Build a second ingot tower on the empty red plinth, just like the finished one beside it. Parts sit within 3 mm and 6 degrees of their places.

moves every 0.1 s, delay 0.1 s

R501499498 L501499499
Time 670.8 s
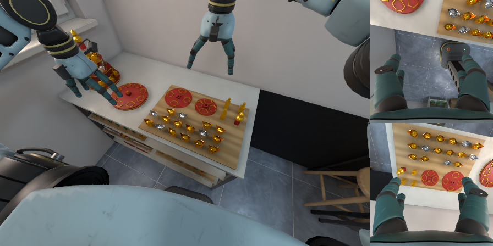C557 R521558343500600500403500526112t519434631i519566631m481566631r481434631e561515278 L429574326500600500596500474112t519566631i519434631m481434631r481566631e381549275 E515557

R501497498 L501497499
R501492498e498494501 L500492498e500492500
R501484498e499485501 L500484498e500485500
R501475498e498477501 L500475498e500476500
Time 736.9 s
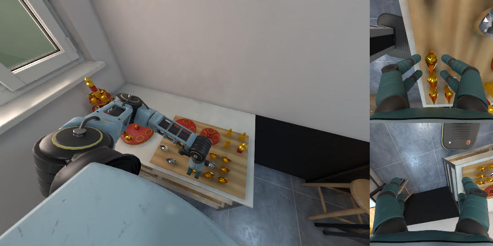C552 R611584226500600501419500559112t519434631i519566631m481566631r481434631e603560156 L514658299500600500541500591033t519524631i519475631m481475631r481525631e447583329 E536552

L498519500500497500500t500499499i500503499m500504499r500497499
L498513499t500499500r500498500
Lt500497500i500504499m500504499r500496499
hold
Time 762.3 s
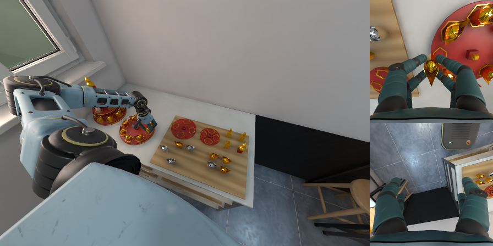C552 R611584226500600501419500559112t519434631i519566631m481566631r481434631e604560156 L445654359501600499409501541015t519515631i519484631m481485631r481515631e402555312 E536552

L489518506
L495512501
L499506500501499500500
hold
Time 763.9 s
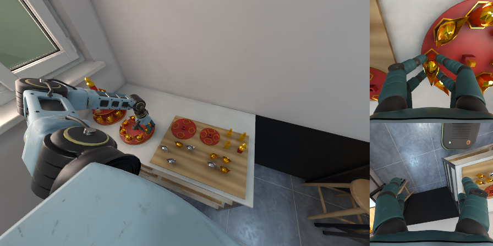C552 R611584226500600501419500559112t519434631i519566631m481566631r481434631e604560156 L441660361500600500406500535015t519515631i519484631m481485631r481515631e404558314 E536552

L500508499500502500500
L500506499
L500504499
L499502499
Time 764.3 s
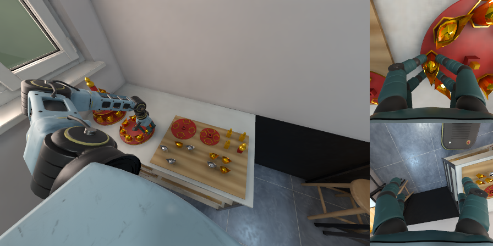C552 R611584226500600501419500559112t519434631i519566631m481566631r481434631e604560156 L442663361500600500407500537015t519515631i519484631m481485631r481515631e405559314 E536552

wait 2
Lm500501500r500499500
Li500501500
Lt500501500i500499500m500499500r500501500
L500499499t500504500i500496500m500497500r500503500
L500496499t500506500i500494500m500495500r500506500
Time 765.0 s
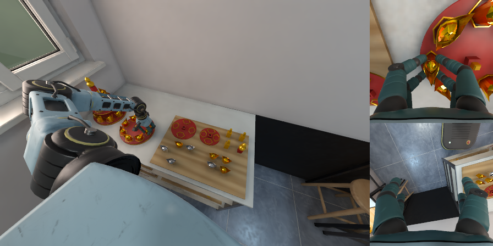C552 R611584226500600501419500559112t519434631i519566631m481566631r481434631e604560156 L441663361500600500407500538016t519516631i519483631m481485631r481515631e405559315 E536552

L500490499t500508500i500492500m500491500r500509500
L500476499
L501465499t500504500
L510460497500503500500
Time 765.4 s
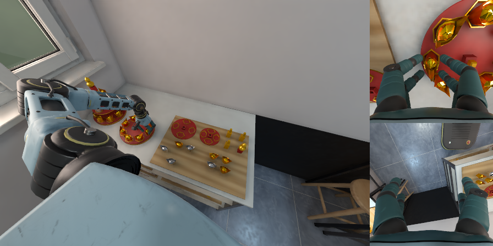C552 R611584226500600500419500559112t519434631i519566631m481566631r481434631e604560156 L442659361500600500407500538032t519524631i519476631m481477631r481524631e404558314 E536552

L522464495500505500500
L540472491500508500500
L555480488499510500500
L566487486499512499500
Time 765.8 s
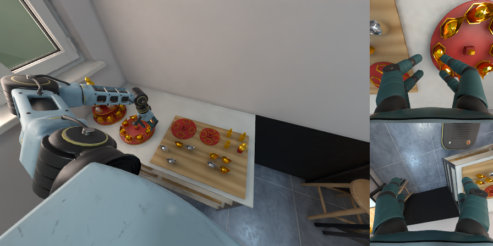C552 R611584226500600501419500559112t519434631i519566631m481566631r481434631e604560156 L449648359500600501410499543034t519525631i519475631m481475631r481525631e402554312 E536552

L570492485499513499500e524521523
L571495484500513500500
L572495484501513500500
L572495484501513500500
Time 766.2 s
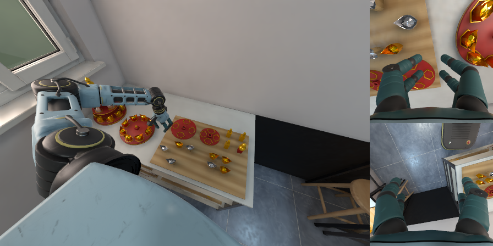C552 R611585226500600500419500559112t519434631i519566631m481566631r481434631e604560156 L472646354500600500417500555034t519525631i519475631m481475631r481525631e409561318 E536552

L572495484500512499500
L572496484500512499500
L572496484500512499500
L572496484500513500500e557518519
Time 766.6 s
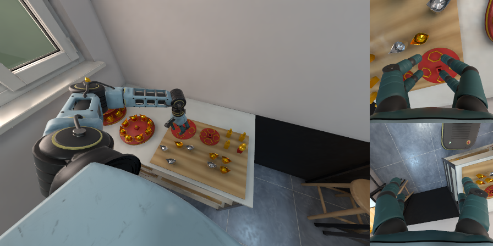C552 R611585226500600501419500559112t519434631i519566631m481566631r481434631e604560156 L495645350500600500425500566034t519525631i519475631m481475631r481525631e423569327 E536552

L572495484500513500500e561514516
L571495483500513500500
L571495483501513499500
L571495484501513499500
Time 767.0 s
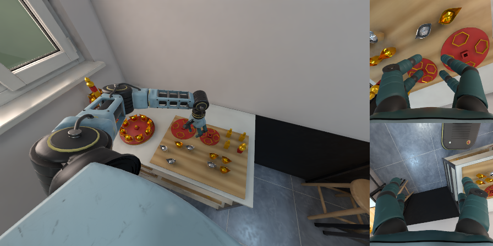C552 R611585226500600501419500559112t519434631i519566631m481566631r481434631e603560156 L519643344499600499435500576034t519525631i519475631m481475631r481525631e442574332 E536552

L572495484501513499500
L572495484500513499500
L571497484500512499500
L565501485501511499500
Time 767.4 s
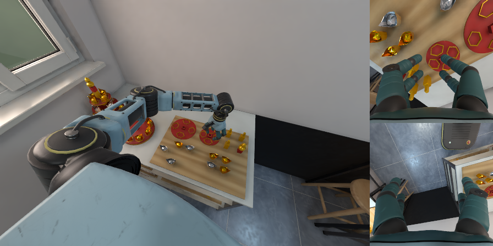C552 R611585226500600501419500559112t519434631i519566631m481566631r481434631e603560156 L545642339499600499449500586034t519525631i519475631m481475631r481525631e470577331 E536552

L558505487501510499500
L543511490501508499500
L528514494501506499500
L514514497
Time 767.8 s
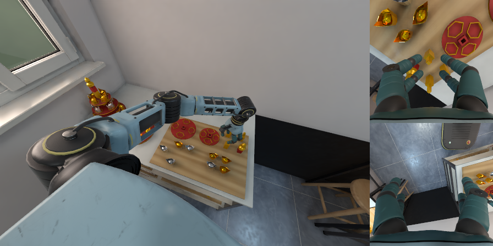C552 R611585226500600501419500559112t519434631i519566631m481566631r481434631e603560156 L560644335499600499457500590034t519525631i519475631m481475631r481525631e484577325 E536552

L505511499501502498500
hold
hold
hold
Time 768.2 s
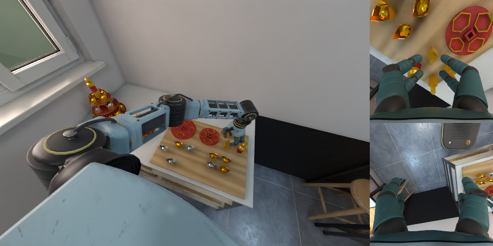C552 R611585226500600501419500559112t519434631i519566631m481566631r481434631e603560156 L563647335500600500459500591034t519525631i519475631m481475631r481525631e489578322 E536552

hold
L498500500
hold
L497500501
L497500501
hold
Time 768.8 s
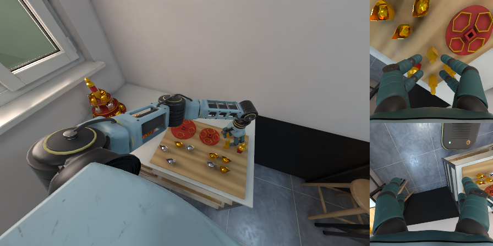C552 R611585226500600501419500559112t519434631i519566631m481566631r481434631e603560156 L563648335500600500459500591034t519525631i519475631m481475631r481525631e488578323 E536552

hold
hold
L497512500t500491500i500510500m500505500r500495500
L496523500
L496532500t500496500i500504500
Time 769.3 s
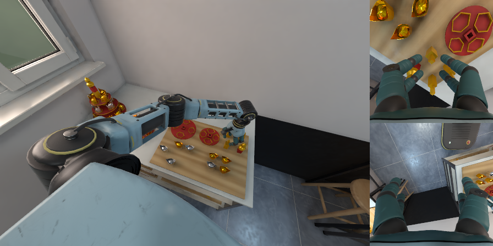C552 R611585226500600501419500559112t519434631i519566631m481566631r481434631e603560156 L563648335500600500459500591030t519523631i519477631m481476631r481524631e488578323 E536552

L497532500500499500500t500497500i500503500m500505500r500495500
L498526500i500502500m500505500
L498519500t500499500i500501500m500501500r500499500
L498512500t500496499i500507498m500506498r500494498
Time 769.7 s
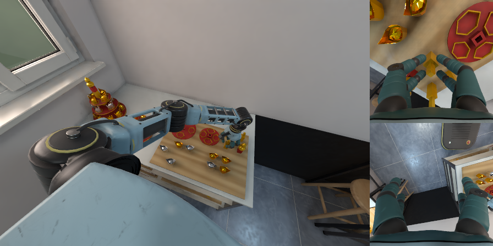C552 R611585226500600501419500559112t519434631i519566631m481566631r481434631e603560156 L562659336500600500458500591017t519516631i519483631m481482631r481518631e490582319 E536552

L498507500t500499500i500501500m500502500r500498500
Lt500498499i500504499m500504499r500496499
Lt500501501i500498501m500499501r500500501
hold
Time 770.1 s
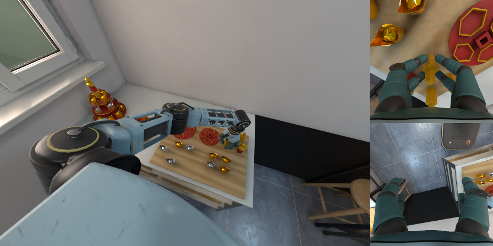C552 R611585226500600501419500559112t519434631i519566631m481566631r481434631e603560156 L562662336500600500458500591011t519514630i519486630m481486630r481515630e491583318 E536552

Lr500501501
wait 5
L499499499
hold
hold
Lt500494500i500505500m500505500r500495500
hold
Lt500494500i500505500m500505500r500495500
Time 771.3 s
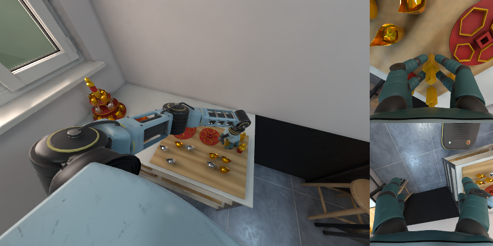C552 R611585226500600501419500559112t519434631i519566631m481566631r481434631e603560156 L562662335500600500458500591009t519512632i519487631m481487631r481513631e491583318 E536552

Lt500494500i500505500m500505500r500495500
Lt500495500i500505500m500505500r500495500
Li500505500m500505500r500495500
Lt500497499i500503499m500503499r500497499
Lt500496498i500504498m500504498r500495498
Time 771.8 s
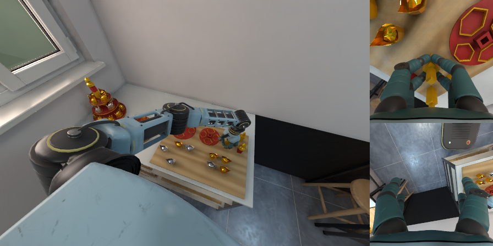C552 R611585226500600501419500559112t519434631i519566631m481566631r481434631e603560156 L562662335500600500458500591000t519506632i519492632m481491632r481509632e491583318 E536552

L498495500
L498487500t500497498
L490478502m500504498r500496498
L478473505
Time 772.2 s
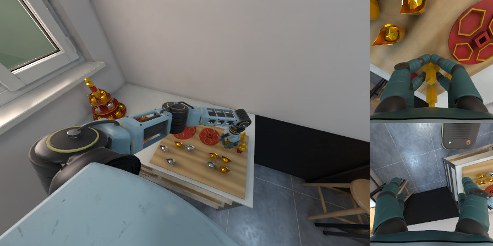C552 R611585226500600501419500559112t519434631i519566631m481566631r481434631e603560156 L562660336500600500458500591000t519505631i519492631m481491631r481508632e490583319 E536552

L462473508
L447477512
L436482514
L430487515
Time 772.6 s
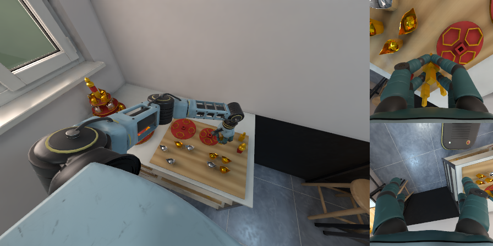C552 R611585226500600501419499559112t519434631i519566631m481566631r481434631e603560156 L547651339501600501458500591000t519505631i519492631m481491631r481508631e472580329 E536552

L428490516
L428492516
L427492516
L427492516
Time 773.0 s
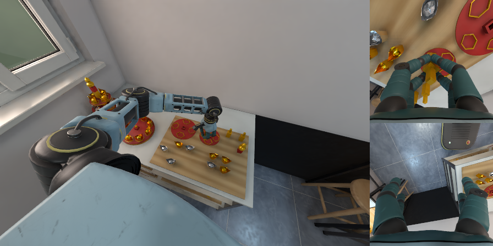C552 R611585226500600501419499559112t519434631i519566631m481566631r481434631e603560156 L528648344501600501458500591000t519505631i519492631m481491631r481508631e456578332 E536552

L427492516
L427493516
L428493516
L428492516
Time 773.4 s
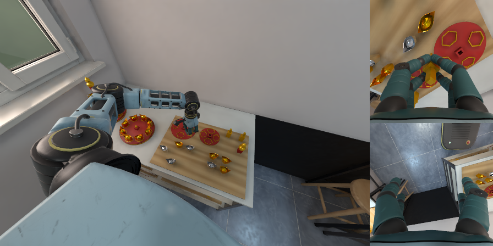C552 R611585226500600501419499559112t519434631i519566631m481566631r481434631e603560156 L505646349501600501458500591000t519505631i519492631m481491631r481508631e435573331 E536552

L428492516
L428491516
L428492515
L429491515
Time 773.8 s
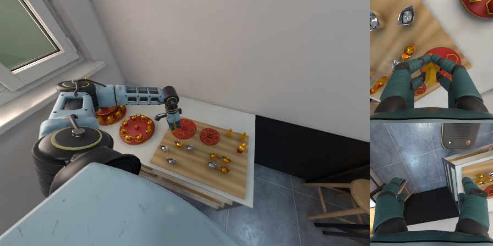C552 R611585226500600501419500559112t519434631i519566631m481566631r481434631e604560156 L479643355501600500458500591000t519505631i519492631m481491631r481508631e414563322 E536552

L429491515
L429491516
L429492516
L429493516
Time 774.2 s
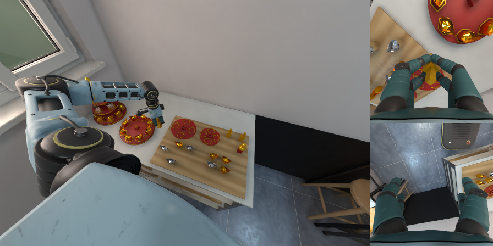C552 R611585226500600501419500559112t519434631i519566631m481566631r481434631e604560156 L456641361501600500458500591000t519505631i519492631m481491631r481508631e404555314 E536552

L429497515
L429502515
L433509514e491494488
L440516513
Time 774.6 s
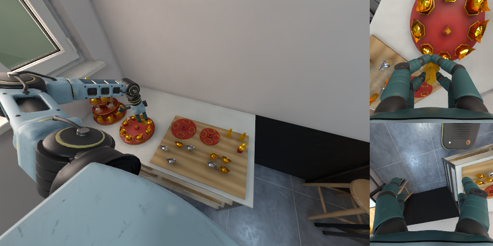C552 R611585226500600501419500559112t519434631i519566631m481566631r481434631e604560156 L436640365501600500458501591000t519505631i519492631m481491631r481508631e400550309 E536552

L453520510
L468522506
L482519503
L492514501501501501500
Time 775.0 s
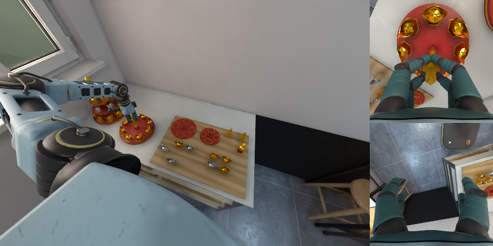C552 R611584226500600501419500559112t519434631i519566631m481566631r481434631e604560156 L422646369501600499458501591000t519505631i519492631m481491631r481508631e399550308 E536552

L497508500
hold
hold
hold
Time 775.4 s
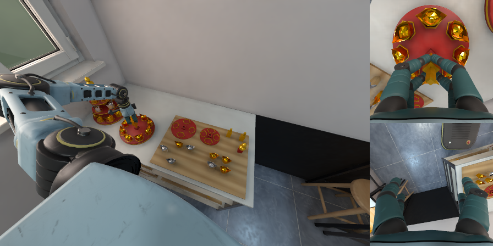C552 R611584226500600501419500559112t519434631i519566631m481566631r481434631e604560156 L421649369500600500459500591000t519505631i519492631m481491631r481508631e400552309 E536552

hold
hold
hold
L501499498
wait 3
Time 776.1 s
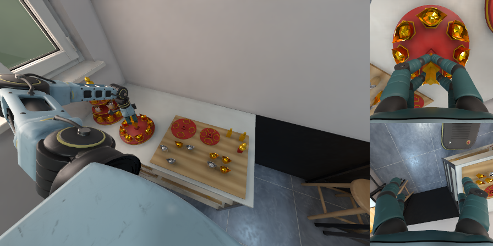C552 R611584226500600501419500559112t519434631i519566631m481566631r481434631e604560156 L421649369500600500459500591000t519505631i519492631m481491631r481508631e400552309 E536552

hold
L500501499
L500503499500501500500
L500505499500502500500
L500506499
L500506499
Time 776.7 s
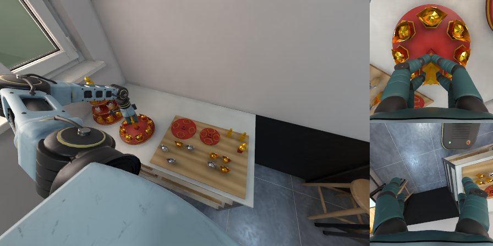C552 R611584226500600501419500559112t519434631i519566631m481566631r481434631e604560156 L421650369500600500460500592000t519505631i519492631m481491631r481508631e400552309 E536552

L500506499500501500500
L500506499
L500506499
L499506499
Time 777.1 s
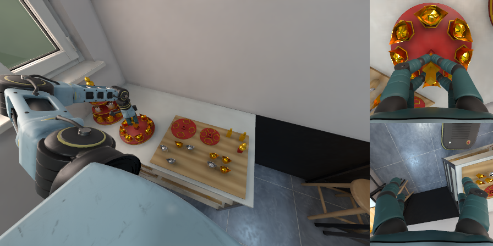C552 R611584226500600501419500559112t519434631i519566631m481566631r481434631e604560156 L421653369500600500461500592000t519505631i519492631m481491631r481508631e401553310 E536552

L499507499
L500506499
hold
hold
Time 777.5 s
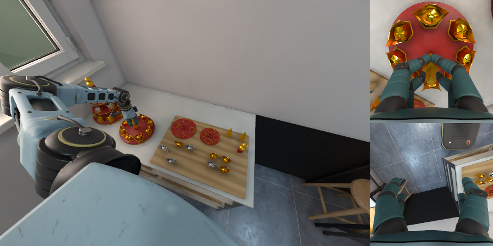C552 R611584226500600501419500559112t519434631i519566631m481566631r481434631e604560156 L421655369500600500461500592000t519505631i519492631m481491631r481508631e401554311 E536552

hold
Lt500499500i500502499m500502499r500498499
Lt500499500i500499500m500499500r500499500
Lt500502500i500498500m500498500r500502500
Lt500504500i500496500m500496500r500504500
Lt500512500i500489500m500489500r500511500
L499499499t500519500i500484500m500486500r500515500
